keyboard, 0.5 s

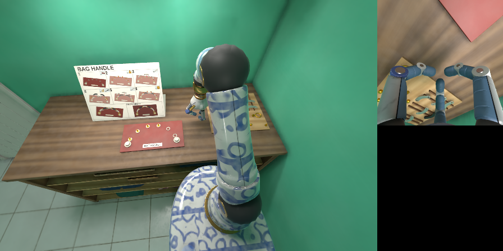R 54 644 508, -1 100 0, -35 0 94, 20, tips 0 -18 133, 15 9 133, -16 9 133. Base. Head -6 56. Camera 711, 0 82 57, 100 0 0

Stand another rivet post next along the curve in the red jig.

> d116 f1 w15 q7
